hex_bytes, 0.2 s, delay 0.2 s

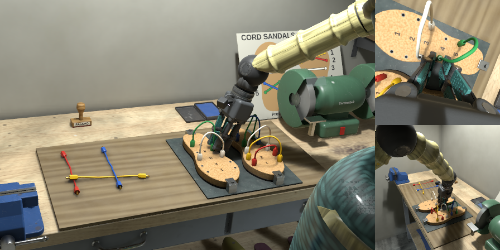R 153 740 1348, -31 94 -14, -44 -1 90, 19. Camera 1652, 4 46 89, 100 -8 0

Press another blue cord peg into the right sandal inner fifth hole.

8CD7FF6108578836FDD46
